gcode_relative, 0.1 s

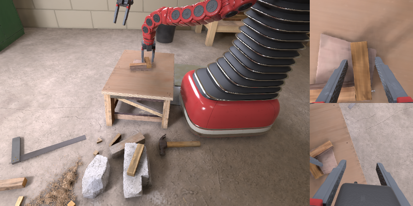R 657 -352 482, 28 40 -87, 82 -57 0, 62. L 481 -250 271, 2 -20 -98, -100 -9 0, 56. Camera 559 871 823, -10 -77 -63, -99 9 5

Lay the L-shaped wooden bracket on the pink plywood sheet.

T2 G91 G1 X0.1 Y2.3 Z12.9
